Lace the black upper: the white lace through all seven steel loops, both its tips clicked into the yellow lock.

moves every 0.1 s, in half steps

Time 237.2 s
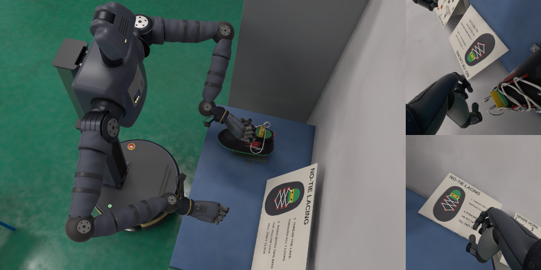C561 R531867371552586505584450479005t518533607i518561608m506544574r490540566l479539560e417812340 L569855455595524521479499598015t517474606i517432608m506456574r490460566l478460559e533803538

L475464536477494507500
L478464550469492508500
L478468557465490511500e484498566
L480468558465490511500
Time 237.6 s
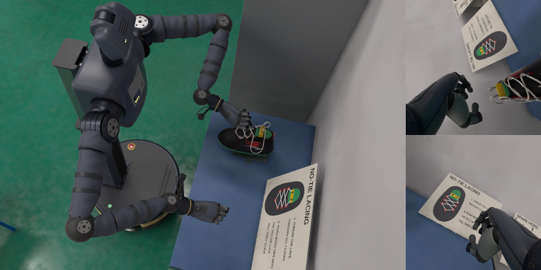C561 R531867371552586505584450479005t518533607i518561608m506544574r490540566l479539560e417812340 L562847465591536520472518594016t518475606i517432608m506456574r490460566l478460559e530802551

L480466558466490509500
L480468558466490509500
L481470556467492510500
L483474546473492509500
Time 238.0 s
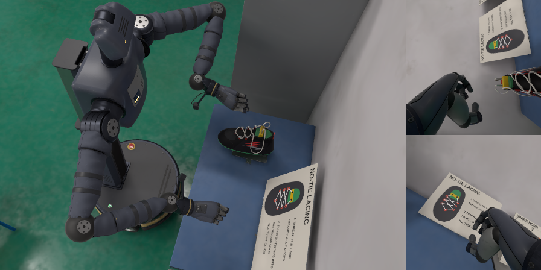C561 R531867371552586505584450479005t518533607i518561608m506544574r490540566l479539560e417812340 L558840477587548515464539585016t518475606i517432608m506456574r490460566l478460559e524803567

L488482533480494506500e479494537
L495492516
hold
L500500500500500500500
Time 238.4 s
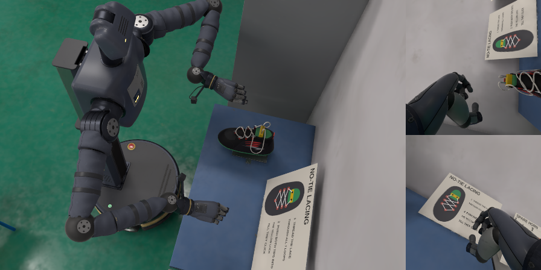C561 R531867371552585505584450479005t518533607i518561608m506544574r490540566l479539560e417812340 L556838482585551512461546580016t518475606i517432608m506456574r490460566l478460559e521802572

hold
hold
L500500500
hold
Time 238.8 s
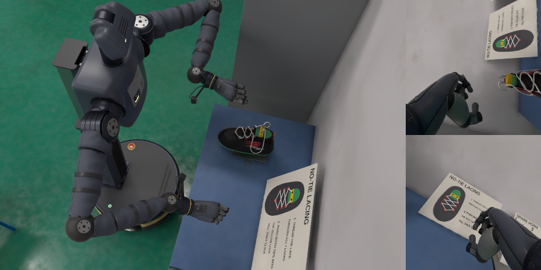C561 R531867371552586505584450479005t518533607i518561608m506544574r490540566l479539560e417812340 L556838482585551512461546580016t518475606i517432608m506456574r490460566l478460559e521802572

hold
hold
hold
hold
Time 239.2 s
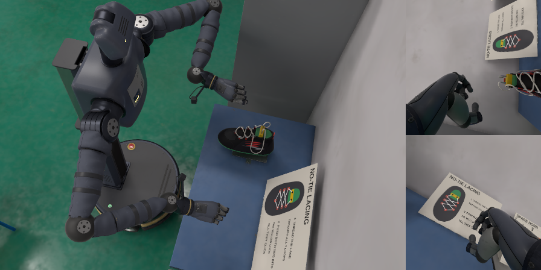C561 R531867371552586505584450479005t518533607i518561608m506544574r490540566l479539560e417812340 L556838482585551512461546580016t517475606i517432608m506456574r490460566l478460559e521802572

hold
hold
hold
hold
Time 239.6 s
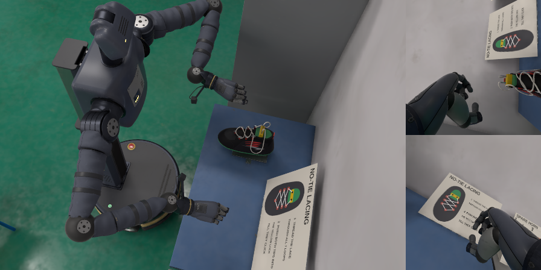C561 R531867371552586505584450479005t518533607i518561608m506544574r490540566l479539560e417812340 L556838482585551512461546580016t517475606i517432608m506456574r490460566l478460559e521802572

done
